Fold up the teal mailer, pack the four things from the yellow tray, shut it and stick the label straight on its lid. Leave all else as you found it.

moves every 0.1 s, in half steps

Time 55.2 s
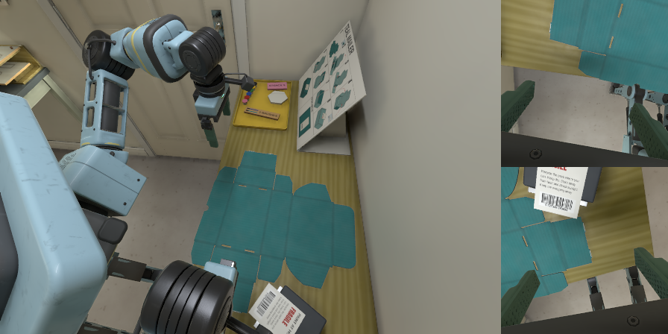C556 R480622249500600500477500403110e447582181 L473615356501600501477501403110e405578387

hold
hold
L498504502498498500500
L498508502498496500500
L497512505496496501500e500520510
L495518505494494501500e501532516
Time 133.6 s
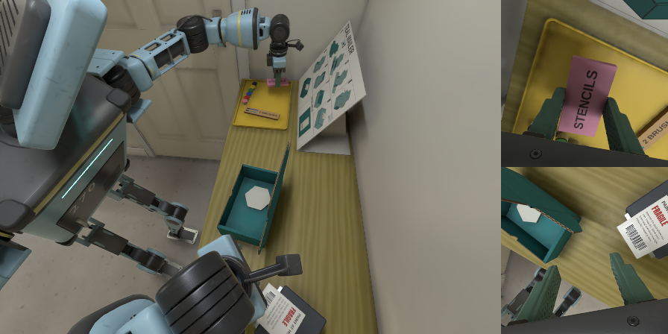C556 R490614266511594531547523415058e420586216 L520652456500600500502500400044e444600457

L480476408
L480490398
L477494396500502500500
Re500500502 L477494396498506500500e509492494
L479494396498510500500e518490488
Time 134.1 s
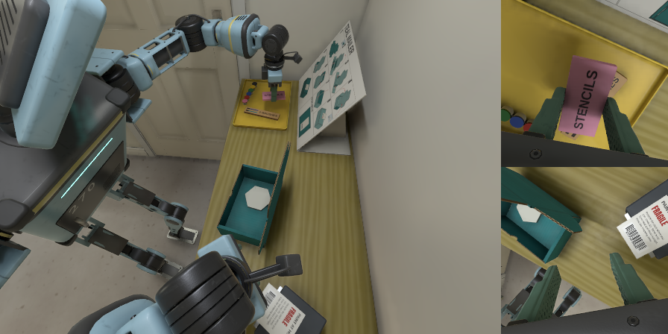C556 R490614266511594531547523415058e420586216 L515649428501600500499500400044e443599457

L479494394498512500500e526492485
L477494396498512502500
L478492398500510500500
L477492396500510500500
L479494396498510500500
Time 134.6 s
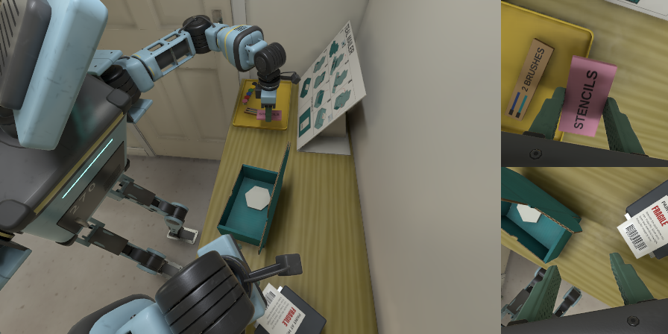C556 R490614266511594531547523415058e420587216 L509647399500600500488501401044e451598451

L480494398498510500500e541488461
L478492398500510500500
L478490398500512500500
L477494396498512502500
L479496396498510502500
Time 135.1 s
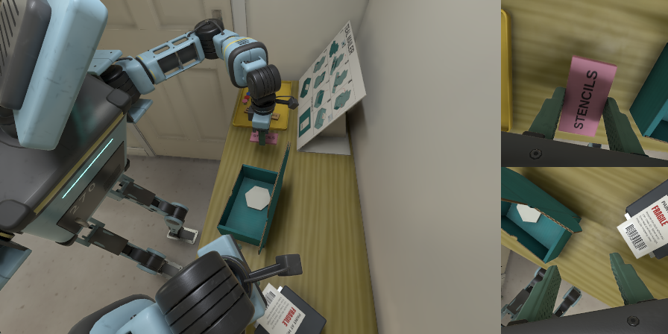C556 R490614266510595531547523415058e420587216 L503645370500600500478500402044e463595438

L478496398500510500500e542488435
L476498399500510500500e541486427
L474498397500510500500e538492423
L476498397498510500500e534496422
Re498492500 L476498399498508500500e528496417
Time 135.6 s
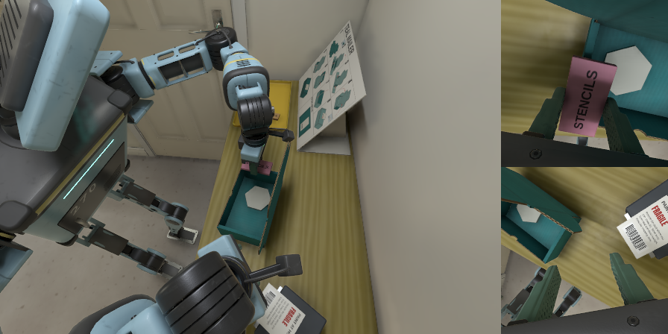C556 R490615266510595531547523415058e420587216 L497645341499600500469500405044e475593417

L474498399500506498500e524494416
L474498399500504498500e519496413
L476502399e515500409
L476512401e510502404
L480526410e504508416
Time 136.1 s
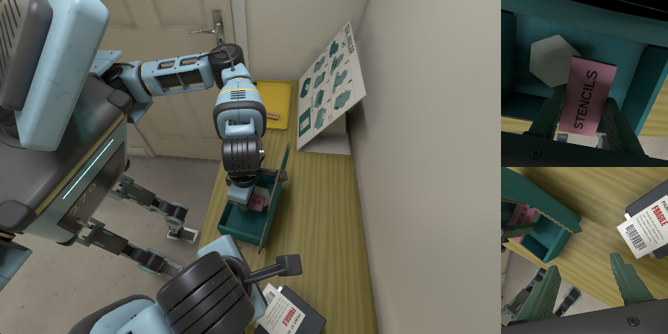C556 R490615266510595531547523415058e420586216 L490646313500600501467501406044e480592391

L488558441e502528447
L499586474498500500500e502544477
L503582493e501542496
L504560499
L500538500
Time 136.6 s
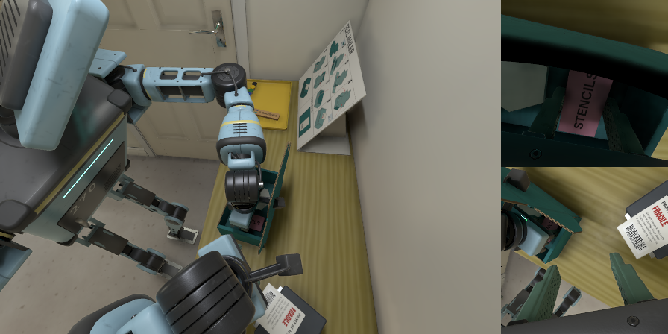C556 R490615266510595531547523415058e420586216 L490665307500600500467500406044e480601383

L500524500500500500508
L500512500
hold
hold
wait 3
L498476500
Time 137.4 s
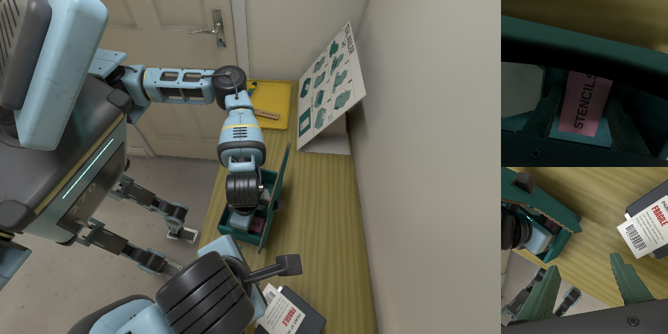C556 R490614266511594531547523415058e419586216 L490667307500600500467500406052e480603382

L496450503
L493424504
L492410510e498448513
L500414531
L507432558
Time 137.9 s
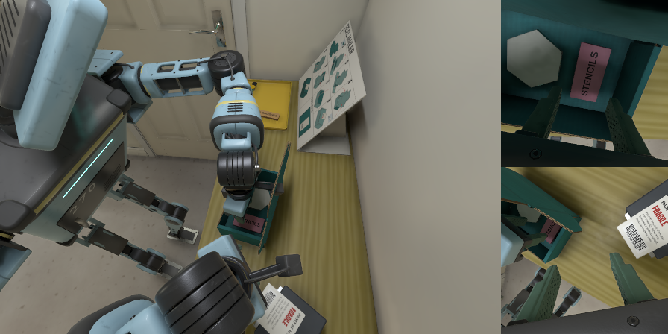C556 R490614265511594531547523415058e419586216 L489647311500600500467500406052e480593387

L516466580500502500500
L525494595
L528504600e486506594
L526506601e479500592
L526506601500502502500
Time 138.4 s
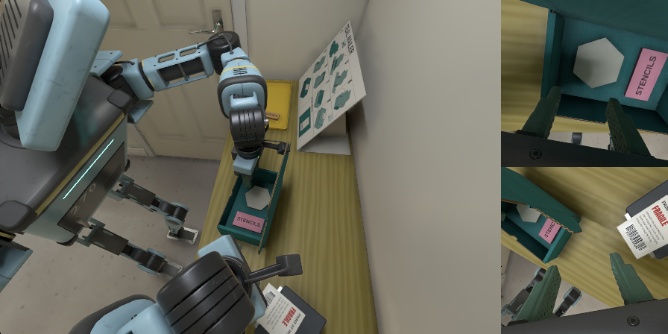C556 R490615266510594531547523415058e420586216 L494643336500600499466500406052e476592411

L528506600
L526510601502502500500
L524508601
L520510602
L516512601e456506568
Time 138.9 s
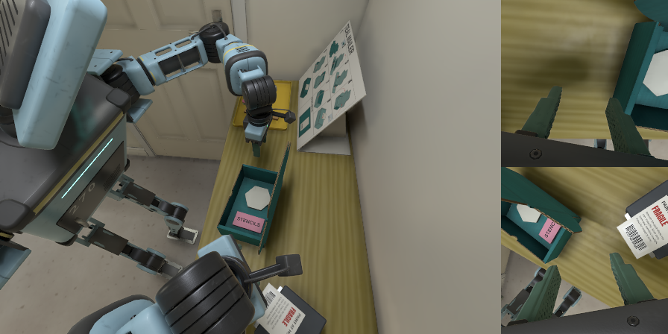C556 R490615266511594531547523415058e419586216 L501646365500600500465500406052e467596433

L510514602500502500500e450504569
L506516603e446508566
L504518603
L504516603
L504520603
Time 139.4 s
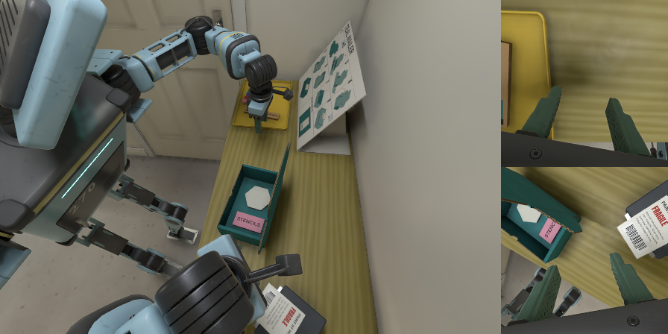C556 R490614266511594531547523415058e419586216 L502650394500600499464500407052e451598451

L506518601
L506518601
L505518599
L504514581
L503510556
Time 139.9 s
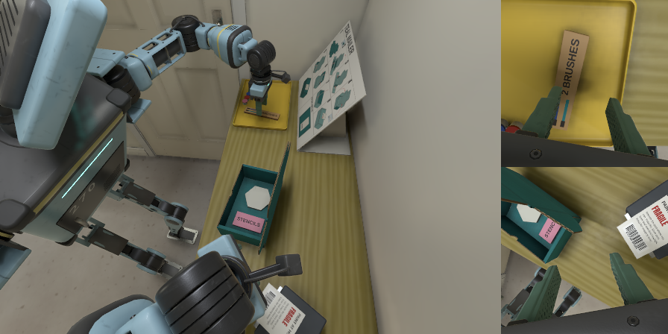C556 R490614266511594531547523415058e419586216 L503655420500600500464500407052e438600460

L502506528
hold
L500498500
hold
hold
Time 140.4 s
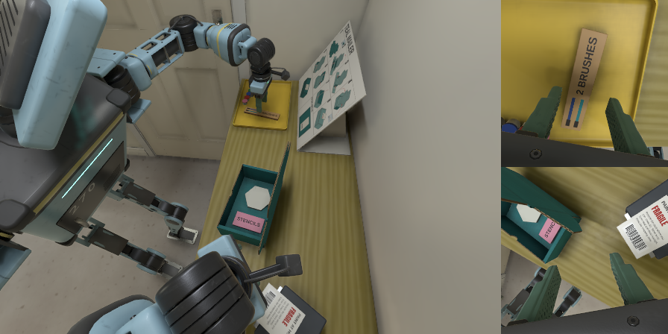C556 R490614266511594531547523415058e419586216 L503656424500600500464500407052e436601461

hold
L499528504500504500500
L497554507
L497554505500502500500
L498538502
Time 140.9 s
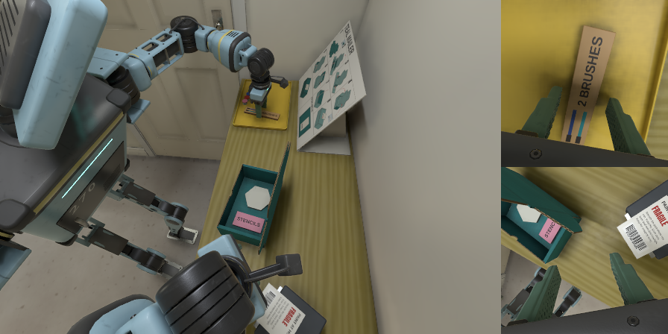C556 R490614266511594531547523415058e419586216 L503665425500600500462500408052e436602461

L500520500
hold
hold
L500500500500500500478
hold
L500502500
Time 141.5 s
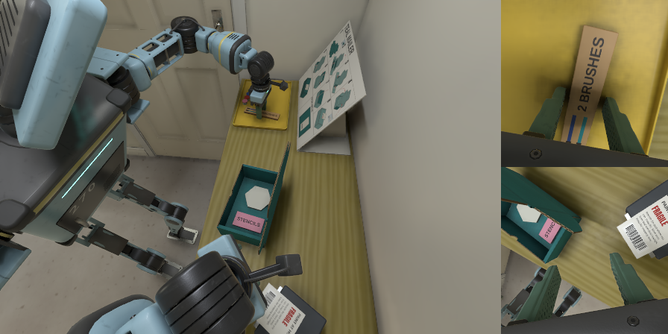C556 R490614266511594531547523415058e419586216 L503667425500600500462500408037e436602461

hold
L500502500500500500497
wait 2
L500478500
L499454496
L500432482
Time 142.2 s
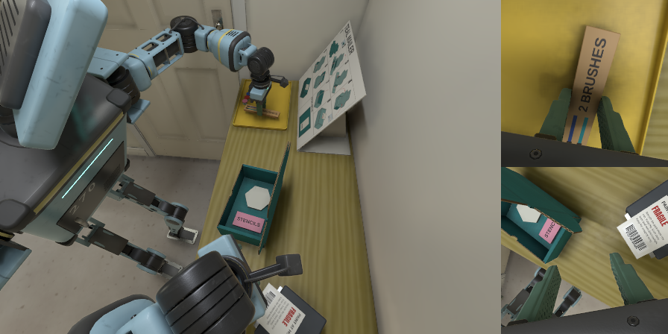C556 R490615266510594531547523415058e419586216 L503662425500600500462500408031e436602461

L499426462
L499446435500498500500
L500472416500494502500e544488475
L499488423500482502500e542486475
L499492435500470500500
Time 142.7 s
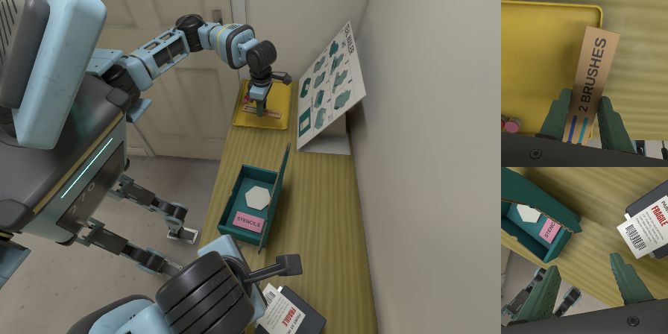C556 R490615266511594531547523415058e419586216 L503650407500600500468500405031e444599456

L499494443500464500500
L499494443500464500500
L499496443500464500500
L499494443500464500500
L499492445500464500500
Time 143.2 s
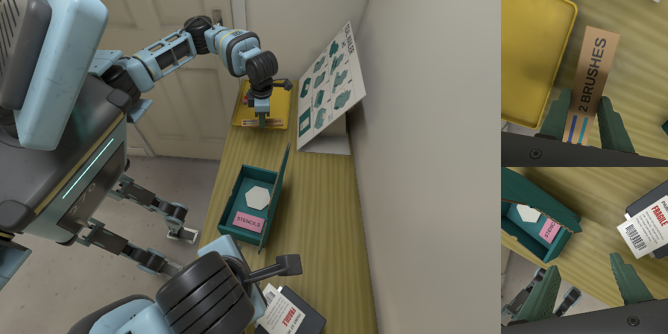C556 R490614266511595531547523415058e419586216 L503648391500600500502500400031e453598449

L499494445500464500500
L499494443498464500500
L499492443498464500500e528488468
L499492443500464500500
L497494444500464500500
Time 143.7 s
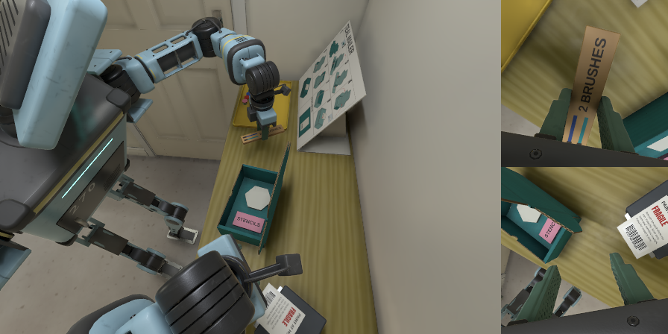C556 R490614266511594531547523415058e419586216 L503646376500600500536500407031e462595440

L495496444500464500500
L493496444500464498500
L491498445500464500500
L489498445500466500500e523490461
L487498443500464500500e522488459
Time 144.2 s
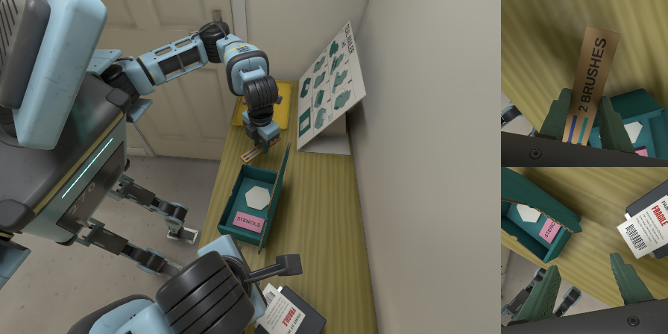C556 R490614266511595531547523415058e419586216 L501645360500600500566500424031e469594429

L485498444500464500500
L483500446500464500500
L485496446500464498500
L485500446500464500500
L484500442498466500500
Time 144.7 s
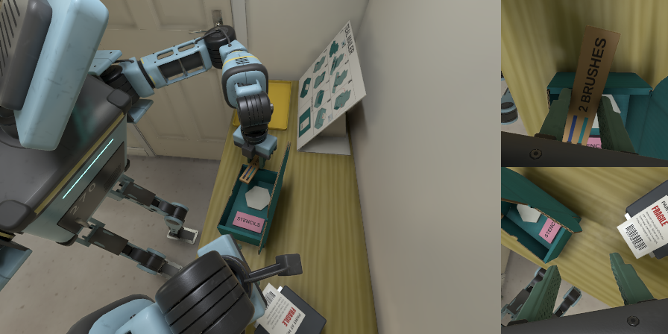C556 R490614266511595531547523415058e420586216 L497645345500600500588500452031e474593417

L483500436498472500500
L482500428500478500500e517486433
L477504417
L477514413
L481550436500500500500
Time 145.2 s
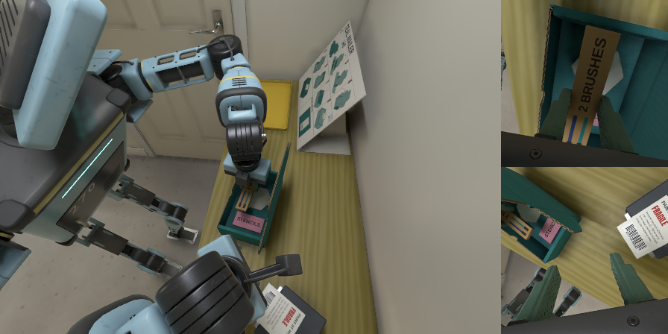C556 R490615266510594531547523415058e419586216 L491646323500600500594500466031e479592399

L491578467
L496578489
L498558498
L500538500
L500524500500500500509e500506500
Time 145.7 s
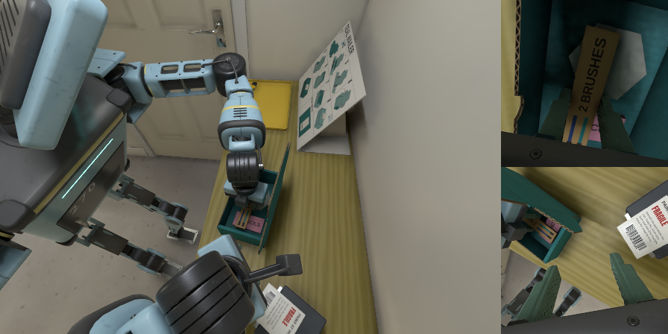C556 R490614266511594531547523415058e419586216 L490663319500600500594500467031e480601394

L500512500
hold
hold
hold
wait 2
L500478500
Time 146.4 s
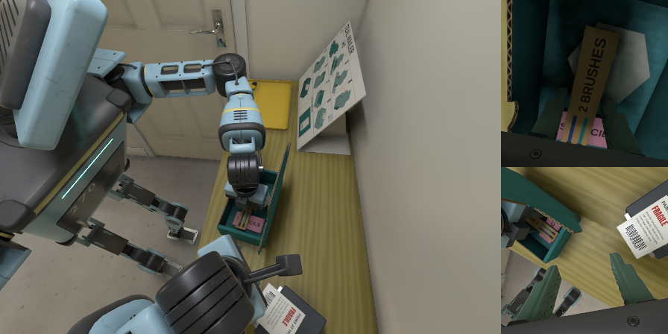C556 R490614266511594531547523415058e419586216 L490664319500600500594500467040e480601394

L500452500
L500426502
L504412507
L511422535e493458536
L517446566e489468559
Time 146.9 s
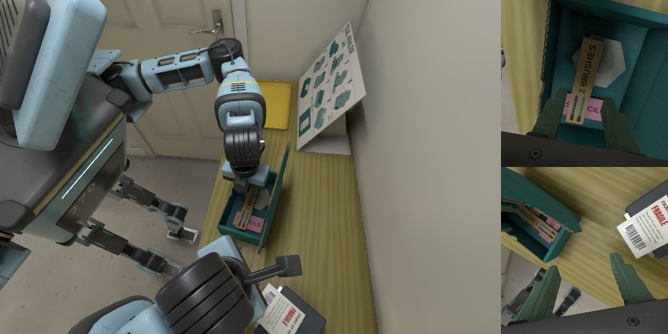C556 R490614265511594531547523415058e419586216 L492645324500600500594500467040e479592398

L523476587
L525498595500500500504
L526508599
L526508599
L526508599500502500500e468504576
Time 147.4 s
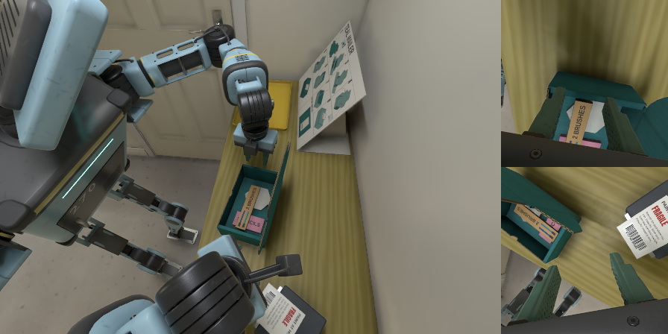C556 R490614266511594531547523415058e419586216 L498644351500600500594500466044e473593421

L521508598
L514508599
L506510601
L499510600
L493510601
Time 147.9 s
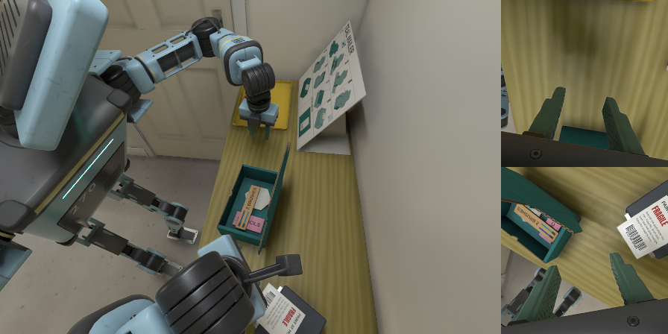C556 R490614266511594531547523415058e419586216 L500647379500600499594500466044e460596442

L492512602
L491512600500502500500e438504559
L491512600
L492510602
L492512602
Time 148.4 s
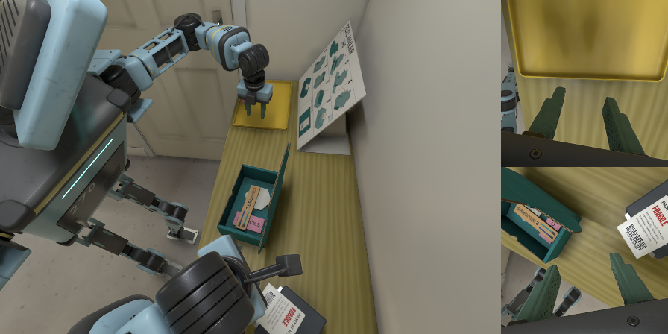C556 R490615266511594531547523415058e419586216 L497650407500600499594499465044e442599458

L491510600
L491512600502502502500
L492512602
L492512602
L492512602
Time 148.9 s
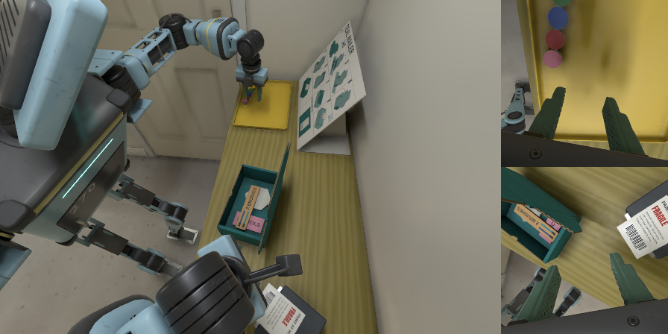C556 R490614266511594531547523415058e419586216 L494653436500600500593500464044e426601466

L493510601
Re500500498 L493510597e462510512
L493510579
L495506556
L498502529
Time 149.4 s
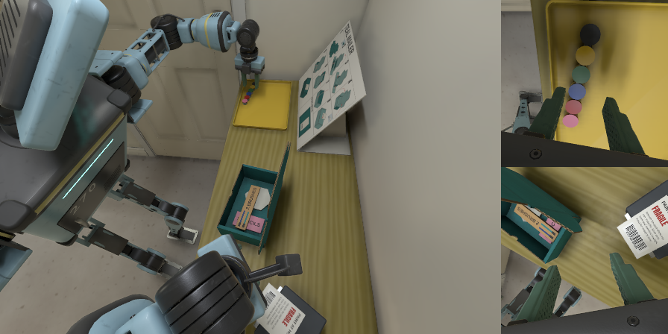C556 R490614266511594531547523415058e419586216 L492656457499600500593500464044e417602469

hold
hold
hold
L496528501500500500493
L492552502
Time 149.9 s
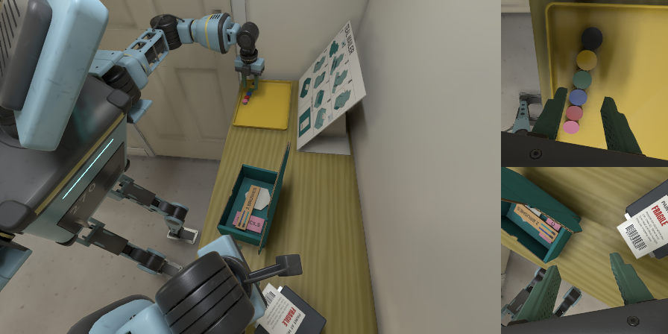C556 R490614266511594531547523415058e419586216 L492660457499600500593501464037e417602469

L492554502
L496540501
L498520500
L500506500
hold
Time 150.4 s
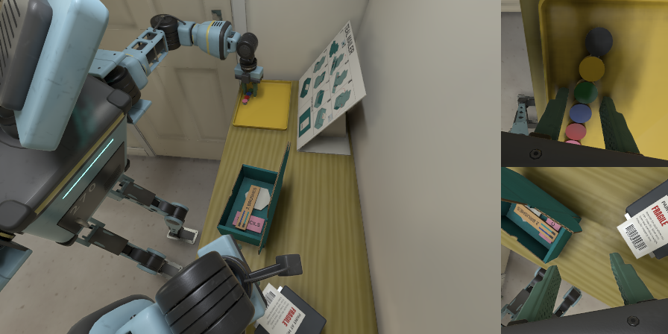C556 R490614266511594531547523415058e419586216 L491667458500600500593500464037e416602469

L500500500500500498484
hold
hold
hold
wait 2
L500478500
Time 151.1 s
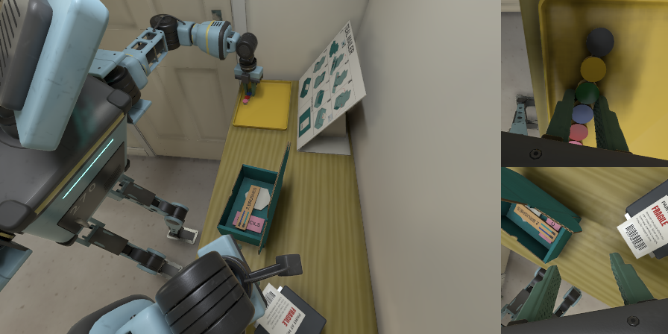C556 R490614266511594531547523415058e419586216 L491667458500600500593500464023e416602469

L501452496
L504432479
L506426456
L510448427
L512478406500500502500
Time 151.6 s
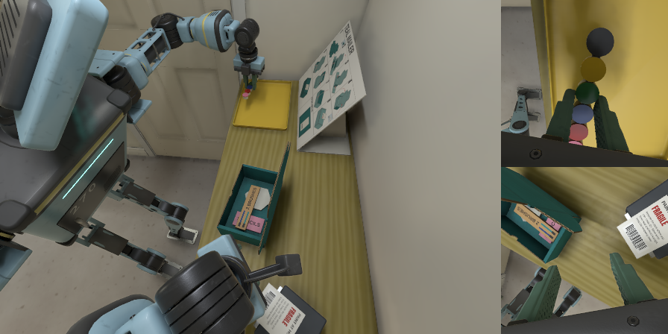C556 R490614266511594531547523415058e419586216 L493651445501600500593500464023e418601468

L512492396
L512492394
L512492394500498500500
L512492396
L512492396
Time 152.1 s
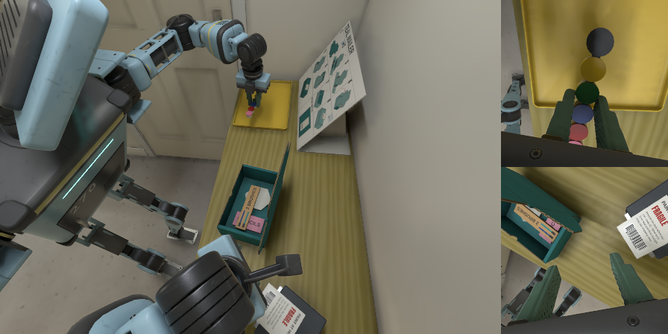C556 R490614266510595531547523415058e419586216 L496649416500600501594500465023e434600462

L512492396
L512492396
L512492394498498500500
L514492393
L514492395e564462441
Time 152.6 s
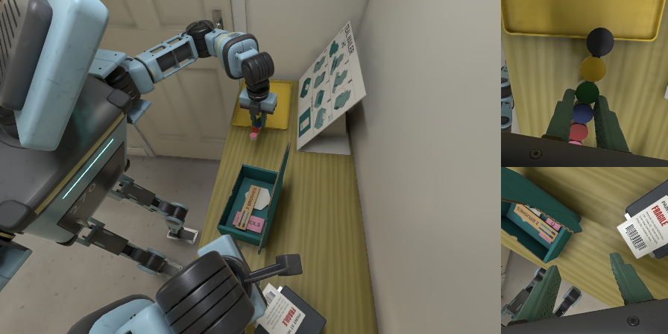C556 R490614266510595531547523415058e419586216 L500647386499600500594501466023e453601449

L510494396e559456435
L508490396e556474432
L498496396500498500500
L488494396
L477496396
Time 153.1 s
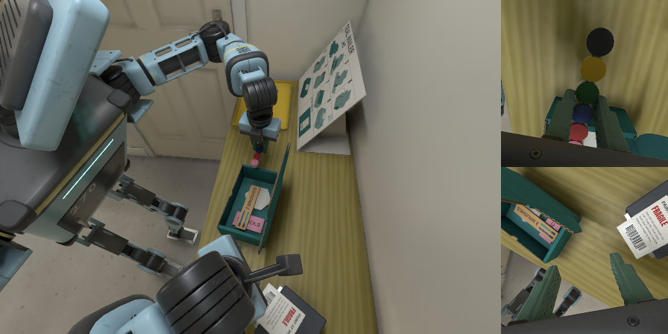C556 R490614266510595531547523415058e419586216 L500645357500600500594500467023e469594429

L474500397
L474498397e533488418
L474498399
L472500398
L473508403
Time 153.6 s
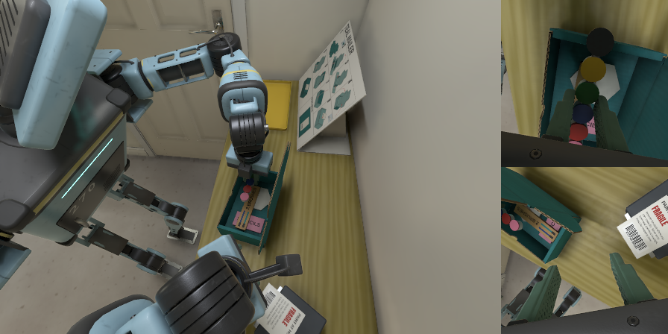C556 R490615266510595531547523415058e419586216 L493645328500600500594500467023e478592406

L479536425
L486566448e508526456
L493570475
L496558493
L500538500
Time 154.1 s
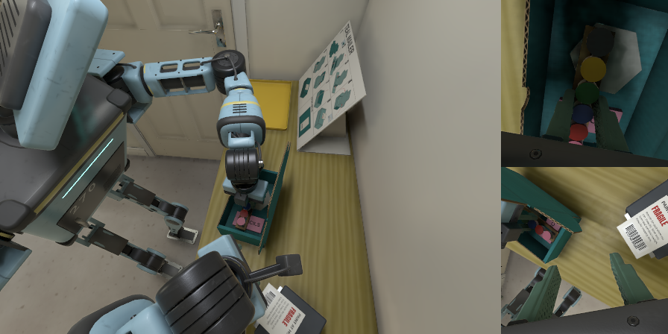C556 R490614266510595531547523415058e419586216 L490660319500600500594500467023e480598394

L500524502500500500509
L500512502
hold
L500500500
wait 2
L500476500
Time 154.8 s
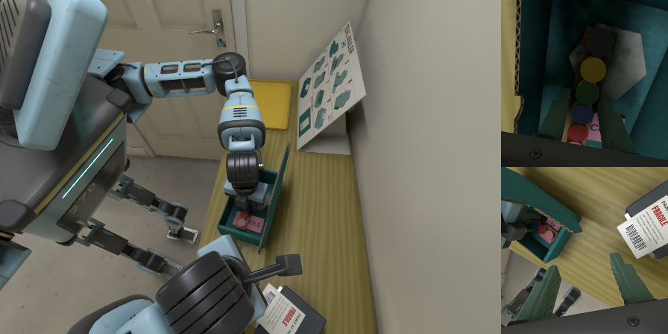C556 R490614266511594531547523415058e419586216 L490662319500600500594500467032e480600394

L498454500
L498442502498508498500
L499438504497518496500e498468509
L499446506497528496500e496468513
L500456508497534496526
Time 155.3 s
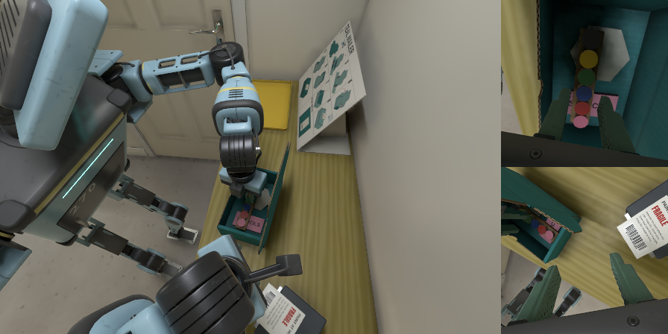C556 R490614266511594531547523415058e419586216 L490648320502600498589498455032e479593396

L501464514495536497500
L502468520495536495500
L501472526495534495500
L502474528497534495500
L502478532497536496500
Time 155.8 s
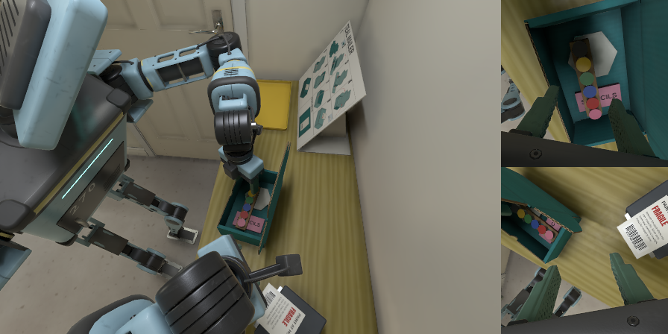C556 R490614266511594531547523415058e419586216 L490639326505600493569491428058e478590405

L501480535495536497500
L501482535495536495500
L503482534497536495500e488496541
L504482532497534496500e484492542
L504480532495534497500
